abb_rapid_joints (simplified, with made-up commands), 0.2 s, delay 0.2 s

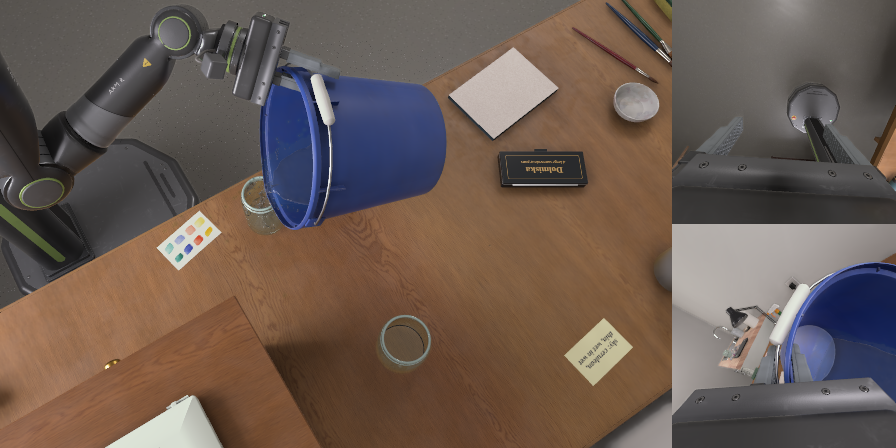R joints -10 8 128 -47 -61 96, 450 -416 321, 69 -69 -21, -60 -37 -71, 18. L joints -11 147 141 125 -41 38, 311 320 458, 0 0 -100, 0 -100 0, 110. Torso joints 843. Camera 187 -844 1053, 20 31 -93, 85 -53 1
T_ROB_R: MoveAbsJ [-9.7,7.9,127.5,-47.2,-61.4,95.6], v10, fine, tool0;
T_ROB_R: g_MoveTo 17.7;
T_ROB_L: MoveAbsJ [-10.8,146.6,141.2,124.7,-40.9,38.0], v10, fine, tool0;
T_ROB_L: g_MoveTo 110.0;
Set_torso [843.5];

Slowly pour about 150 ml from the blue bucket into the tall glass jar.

T_ROB_R: MoveAbsJ [-10.3,7.3,127.5,-49.1,-59.7,96.2], v40, fine, tool0;
T_ROB_R: g_MoveTo 0.5;
T_ROB_L: MoveAbsJ [-10.7,146.2,141.3,124.4,-41.1,38.2], v10, fine, tool0;
